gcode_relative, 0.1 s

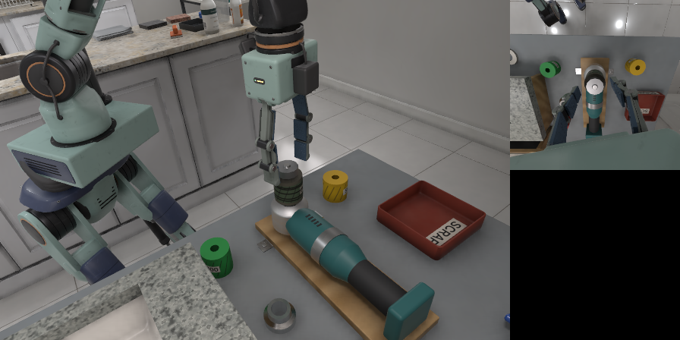R 556 -17 165, 0 1 -100, 25 97 1, 70. Base. Camera 742 -441 476, -42 71 -57, 89 44 -11

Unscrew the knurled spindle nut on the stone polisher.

G91 G1 X-0.5 Y0.9 Z-1.3 A0.0 B0.0 C0.0 S30.1
